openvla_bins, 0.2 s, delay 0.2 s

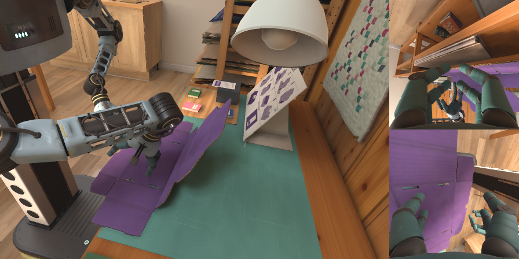R -179 85 635, -51 56 65, -83 -52 -20, 106, tips 19 -61 131, 19 61 131, -19 60 132, -19 -61 132. L -292 22 810, 44 89 -15, 80 -31 52, 13, tips 19 16 130, 19 -14 129, -19 -13 129, -19 13 129. Base. Camera 1246, 7 -80 -59

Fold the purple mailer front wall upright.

134 124 143 121 115 131 255 128 128 128 128 128 128 128 128 128 128 128 128 124 146 138 121 128 120 20 128 127 128 128 128 128 128 128 128 128 128 128 128 128 128
